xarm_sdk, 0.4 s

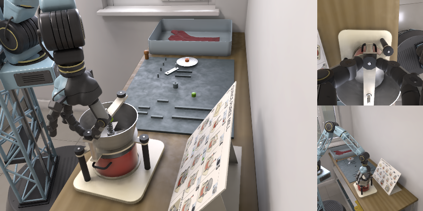R 345 -543 234, -1 0 -100, -89 46 1, 22, tips 0 -25 175, 30 94 177, 0 20 177, -30 94 176. Base. Camera 494 -1171 711, 6 83 -56, 99 -12 -7
arm.set_servo_cartesian([345.3, -542.5, 234.4, 179.6, -0.5, -117.6])
arm.set_gripper_position(121)
arm.move_thumb(0.0, -25.0, 174.8)
arm.move_index(30.3, 94.0, 176.6)
arm.move_middle(0.0, 20.0, 177.5)
arm.move_ring(-30.3, 94.4, 175.8)
base.move(0.0, 0.0, 0.0)

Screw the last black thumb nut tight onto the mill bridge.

arm.set_servo_cartesian([345.3, -542.7, 235.7, 180.2, -0.2, -118.1])
arm.set_gripper_position(133)
arm.move_thumb(0.0, -25.9, 174.8)
arm.move_index(30.3, 95.0, 176.6)
arm.move_middle(0.0, 20.6, 177.7)
arm.move_ring(-30.3, 94.5, 175.8)
